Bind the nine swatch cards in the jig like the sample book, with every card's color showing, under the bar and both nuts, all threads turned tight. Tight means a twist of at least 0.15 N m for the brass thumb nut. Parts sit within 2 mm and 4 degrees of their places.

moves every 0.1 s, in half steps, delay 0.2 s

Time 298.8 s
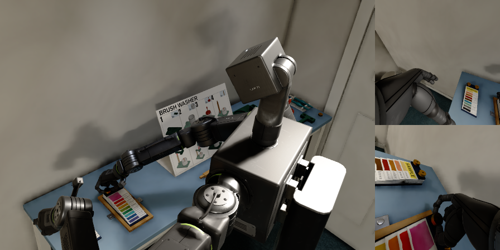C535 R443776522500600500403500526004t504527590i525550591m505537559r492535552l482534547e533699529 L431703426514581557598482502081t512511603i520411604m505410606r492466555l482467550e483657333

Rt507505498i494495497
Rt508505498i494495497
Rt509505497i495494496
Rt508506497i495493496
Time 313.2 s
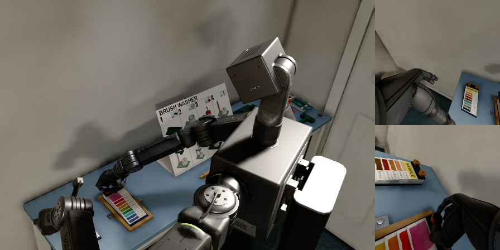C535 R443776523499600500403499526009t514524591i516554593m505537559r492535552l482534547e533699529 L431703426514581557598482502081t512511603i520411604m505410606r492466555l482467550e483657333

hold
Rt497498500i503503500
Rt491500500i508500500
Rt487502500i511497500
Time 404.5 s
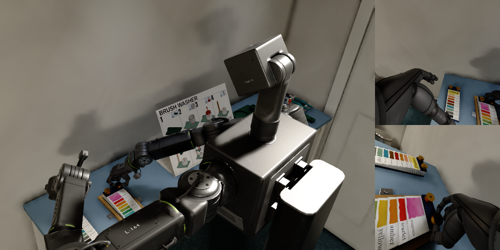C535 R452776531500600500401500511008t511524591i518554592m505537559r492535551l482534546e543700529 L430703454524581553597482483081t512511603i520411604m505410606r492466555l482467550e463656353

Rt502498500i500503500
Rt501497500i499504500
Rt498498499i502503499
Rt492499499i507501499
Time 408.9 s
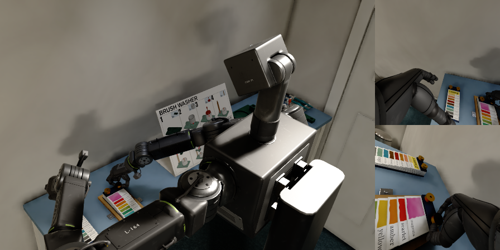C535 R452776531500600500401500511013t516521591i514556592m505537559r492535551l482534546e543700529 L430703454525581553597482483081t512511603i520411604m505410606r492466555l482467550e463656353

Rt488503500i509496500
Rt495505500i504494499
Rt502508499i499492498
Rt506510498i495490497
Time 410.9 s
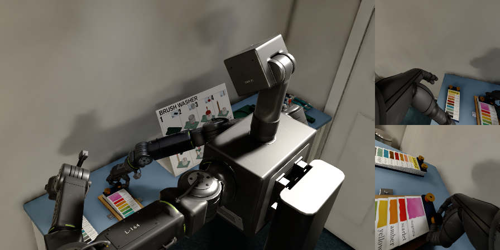C535 R452776531500600500401500511014t516521591i514558592m505537559r492535551l482534546e543700529 L430703454524581553597482483081t512511603i520411604m505410606r492466555l482467550e463656353

Rt492504500i506495500
Rt499507499i500493498
Rt505509498i496491497
Rt506509498i495491497
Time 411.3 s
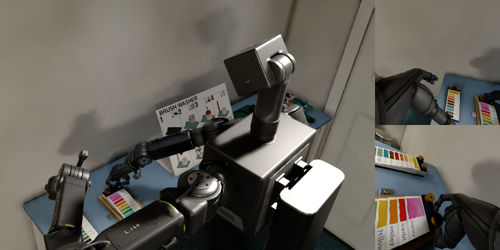C535 R452776531500600500401500511010t502523591i526554592m505537559r492535551l482534546e543700529 L430703454524581553597482483081t512511603i520411604m505410606r492466555l482467550e463656353

Rt507506499i496494498
hold
Rt507505498i495495497
Rt508505497
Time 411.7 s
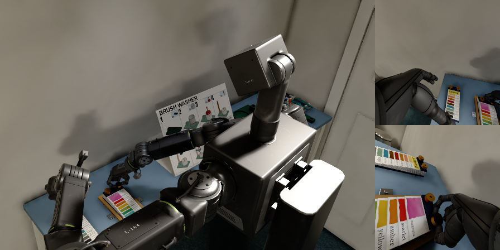C535 R452776531500600500401500511004t504527591i524550591m505537559r492535551l482534546e543700529 L430703454525581553597482483081t512511603i520411604m505410606r492466555l482467550e463656353

Rt509505497i495495497
Rt509506497i495494497
Rt508506497i495494497
Rt507507497
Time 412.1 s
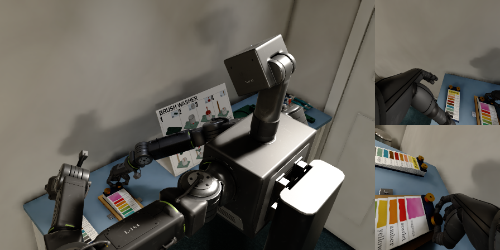C535 R452776531500600500401500511007t508525591i521552592m505537559r492535551l482534546e543700529 L430703454525581553597482483081t512511603i520411604m505410606r492466555l482467550e463656353

hold
Rt502499499i499501499
Rt502497499i500504499
Rt501497499
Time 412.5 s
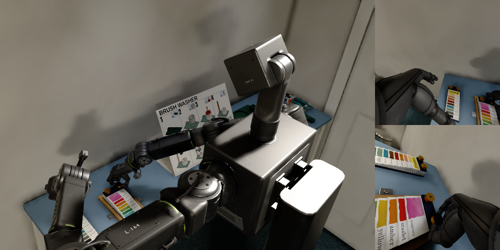C535 R452776531500600500401500511009t514524591i515554592m505537559r492535551l482534546e543700529 L430703454525581553597482483081t512511603i520411604m505410606r492466555l482467550e463656353

Rt496498500i504502500
Rt490500500i509499500
Rt487502500i512497500
Rt490504500i508496500
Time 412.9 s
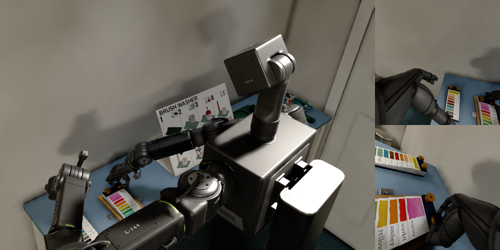C535 R452776531500600500401500511014t515520590i515558591m505537559r492535551l482534546e543700529 L430703454524581553597482483081t512511603i520411604m505410606r492466555l482467550e463656353

Rt496506500i502494500
Rt503508499i497492498
Rt506510498i495491497
Rt507506499
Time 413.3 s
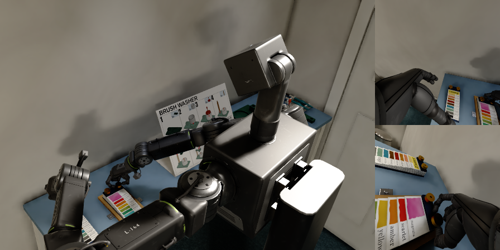C535 R452776531500600500401500511009t502524591i526554592m505537559r492535551l482534546e543700529 L430703454524581553597482483081t512511603i520411604m505410606r492466555l482467550e463656353

Ri496494498
Rt507505498
Rt508505497i495495497
Rt508505497i494495497
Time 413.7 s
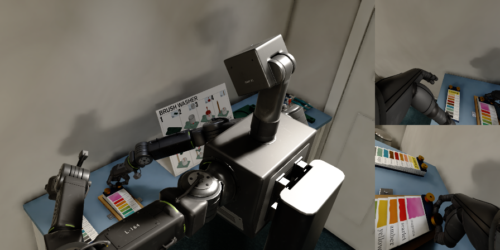C535 R452776531500600500401500511005t505526591i524550592m505537559r492535551l482534546e543700529 L430703454524581553597482483081t512511603i520411604m505410606r492466555l482467550e463656353

Rt509506497
Rt508506497i495494497
Rt507507497
Rt506507497
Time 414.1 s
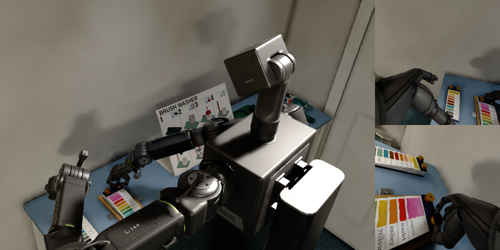C535 R452776531500600500401500511008t509525591i519553592m505537559r492535551l482534546e543700529 L430703454524581553597482483081t512511603i520411604m505410606r492466555l482467550e463656353

Rt503499499i498500499
Rt503498499i499504499
Rt502497499
Rt498498500i502503500
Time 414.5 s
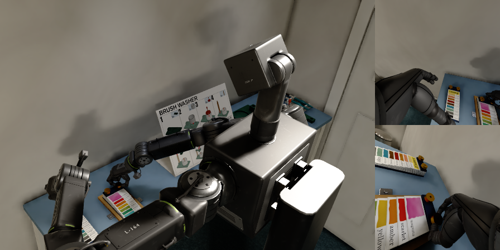C535 R452776531500600500401500511010t514523591i515554592m505537559r492535551l482534546e543700529 L430703454525581553597482483081t512511603i520411604m505410606r492466555l482467550e463656353

Rt492499500i507500500
Rt488502500i511498500
Rt488503500i510496500
Rt494505500i505495500
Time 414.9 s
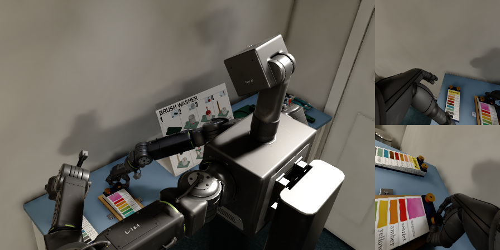C535 R452776531500600500401500511014t513520591i517558592m505537559r492535551l482534546e543700529 L430703454524581553597482483081t512511603i520411604m505410606r492466555l482467550e463656353

Rt500507499i499493499
Rt505509498i495491497
Rt507507498i495492497
hold
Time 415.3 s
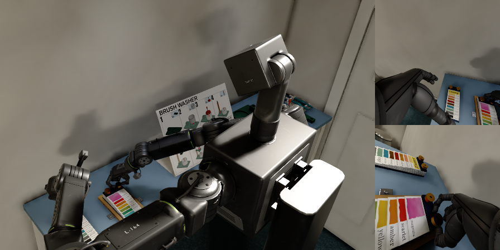C535 R452776531500600500401500511007t503525591i526552592m505537559r492535551l482534546e543700529 L430703454525581553597482483081t512511603i520411604m505410606r492466555l482467550e463656353

R503498500t507505498
Rt507505498i495495497
Rt508505498
Rt508506497i494495497
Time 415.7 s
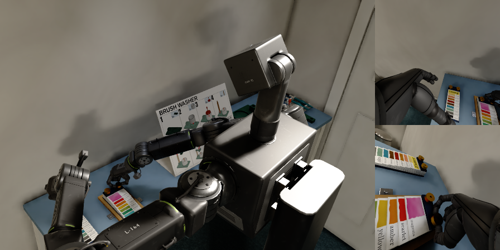C535 R452776531500600500401500511005t505526591i524551591m505537559r492535551l482534546e543700529 L430703454525581553597482483081t512511603i520411604m505410606r492466555l482467550e463656353

Rt508506497i495494497
Rt508506497i496493497
Rt507507497
Rt503499500i498500500
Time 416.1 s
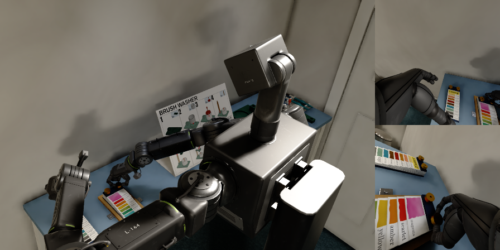C535 R452776531500600500401500511008t510525591i518554592m505537559r492535551l482534546e543700529 L430703454524581553597482483081t512511603i520411604m505410606r492466555l482467550e463656353

Rt502498499i498502499
Rt502497499i499504500
Rt500498499
Rt495499500i505502500
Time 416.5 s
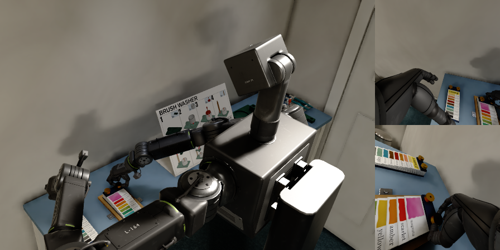C535 R452776531500600500401500511011t514522591i515555592m505537559r492535551l482534546e543700529 L430703454525581553597482483081t512511603i520411604m505410606r492466555l482467550e463656353

Rt489501500i509499500
Rt487502500i511496500
Rt491504500i507495500
Rt498506500i502493499
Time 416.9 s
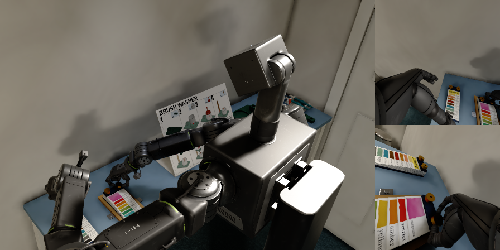C535 R452776531500600500401500511014t513520591i517558592m505537559r492535551l482534546e543700529 L430703454525581553597482483081t512511603i520411604m505410606r492466555l482467550e463656353

Rt504509499i497492498
Rt506509498i495491497
Rt507506498
Ri496494497
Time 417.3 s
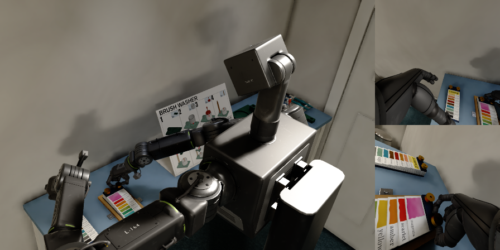C535 R452776531500600500401500511007t503525591i525552592m505537559r492535551l482534546e543700529 L430703454525581553597482483081t512511603i520411604m505410606r492466555l482467550e463656353

Rt507505498
Rt508505498i495495497
Rt508505497i494495496
Rt509506497i494495497
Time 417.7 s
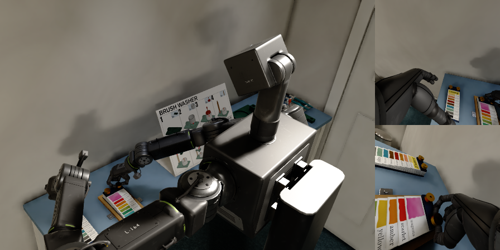C535 R452776531500600500401500511005t505526591i524550592m505537559r492535551l482534546e543700529 L430703454525581553597482483081t512511603i520411604m505410606r492466555l482467550e463656353

Rt508506497i495494497
Rt507507497
hold
Rt502499499i499501499
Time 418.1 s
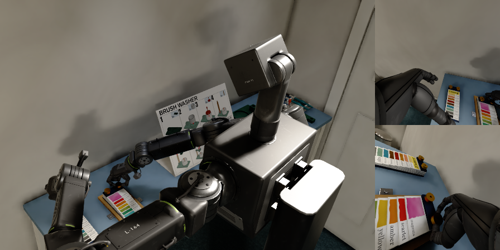C535 R452776531500600500401500511009t512524591i517554592m505537559r492535551l482534546e543700529 L430703454524581553597482483081t512511603i520411604m505410606r492466555l482467550e463656353

Rt502497499i499504499
Rt501497499
Rt497498500i503503500
Rt491500500i508500500
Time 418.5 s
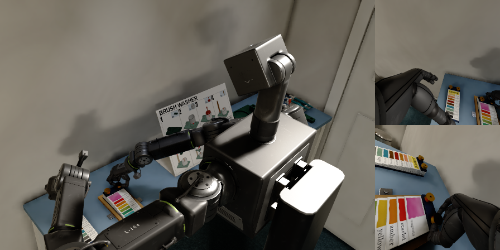C535 R452776531500600500401500511011t515522591i515555592m505537559r492535551l482534546e543700529 L430703454525581553597482483081t512511603i520411604m505410606r492466555l482467550e463656353

Rt488502500i512497500
Rt489503500i510496500
Rt495505500i504494500
Rt501508499i498492499
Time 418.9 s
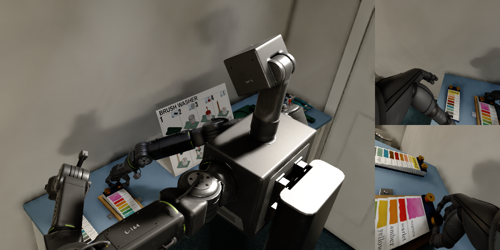C535 R452776531500600500401500511014t508521591i522557592m505537559r492535551l482534546e543700529 L430703454524581553597482483081t512511603i520411604m505410606r492466555l482467550e463656353

Rt506510498i495490497
Rt507507498i495493497
hold
Rt507505498i495495497
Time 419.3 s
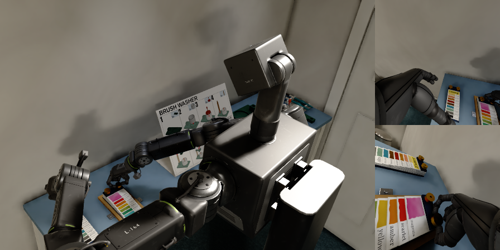C535 R452776531500600500401500511004t504527591i525550591m505537559r492535551l482534546e543700529 L430703454525581553597482483081t512511603i520411604m505410606r492466555l482467550e463656353

Rt507505498i495495497
Rt508505498i495495497
Rt508506497i495495497
Rt508506497i495494497
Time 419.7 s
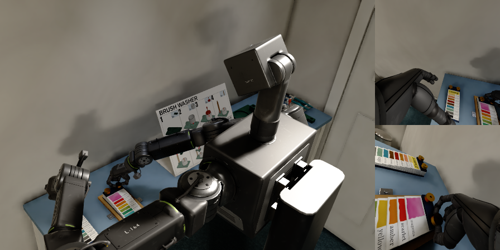C535 R452776531500600500401500511006t506525591i522551592m505537559r492535551l482534546e543700529 L430703454525581553597482483081t512511603i520411604m505410606r492466555l482467550e463656353

Rt507507497
Rt506507497
Rt503499499i499500499
Rt502498499i499503500
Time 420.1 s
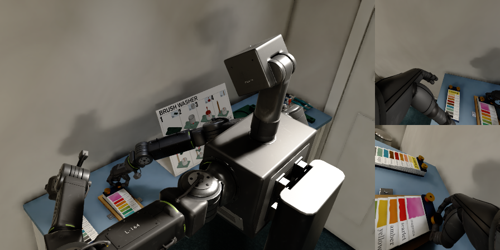C535 R452776531500600500401500511009t513524591i516554592m505537559r492535551l482534546e543700529 L430703454524581553597482483081t512511603i520411604m505410606r492466555l482467550e463656353

Rt502497500i499504500
Rt499498500i501503500
Rt494499500i506501500
Rt489501500i511498500
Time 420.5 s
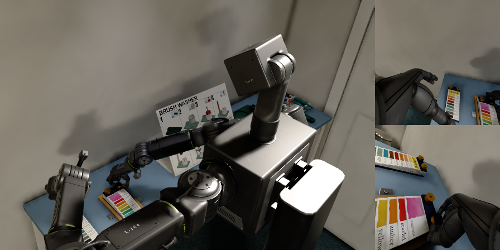C535 R452776531500600500401500511013t515521591i514557592m505537559r492535551l482534546e543700529 L430703454525581553597482483081t512511603i520411604m505410606r492466555l482467550e463656353

Rt488503500i511496500
Rt492504499i506495499
Rt499507499i500493499
Rt504509498i496491497
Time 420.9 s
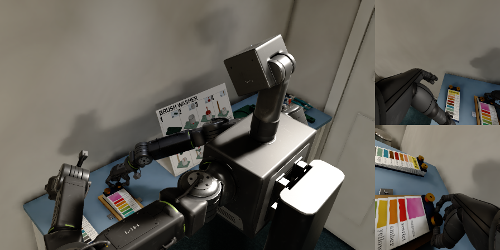C535 R452776531500600500401500511013t506521591i524556592m505537559r492535551l482534546e543700529 L430703454524581553597482483081t512511603i520411604m505410606r492466555l482467550e463656353

Rt506509498i495491497
Rt507506499i496494498
hold
Rt507505498i495495497
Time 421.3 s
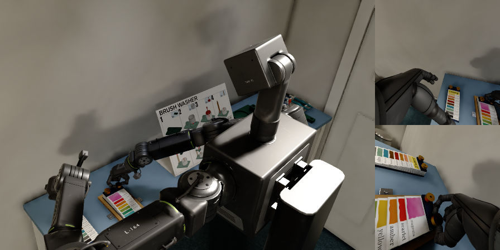C535 R452776531500600500401500511004t504527590i525550591m505537559r492535551l482534546e543700529 L430703454525581553597482483081t512511603i520411604m505410606r492466555l482467550e463656353

Rt508505497
Rt508505497i494495496
Rt509506497i495494497
Rt508506497i495494497
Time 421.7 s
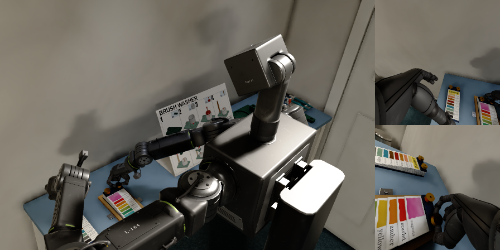C535 R452776531500600500401500511006t507525591i522552592m505537559r492535551l482534546e543700529 L430703454524581553597482483081t512511603i520411604m505410606r492466555l482467550e463656353

Rt507507497
hold
Rt502499499i499501499
Rt502497499i499504499
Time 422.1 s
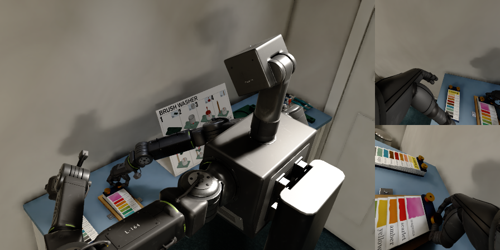C535 R452776531500600500401500511009t514524591i516554592m505537559r492535551l482534546e543700529 L430703454524581553597482483081t512511603i520411604m505410606r492466555l482467550e463656353

Rt501497499
Rt496498500i504502500
Rt490500500i509499500
Rt487502500i512497500
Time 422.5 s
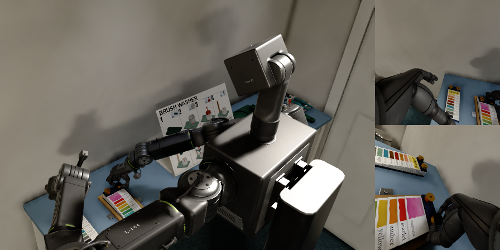C535 R452776531500600500401500511013t515521591i514556591m505537559r492535551l482534546e543700529 L430703454525581553597482483081t512511603i520411604m505410606r492466555l482467550e463656353

Rt490504500i508496500
Rt496506500i502494500
Rt503508499i497492498
Rt506509498i495490497
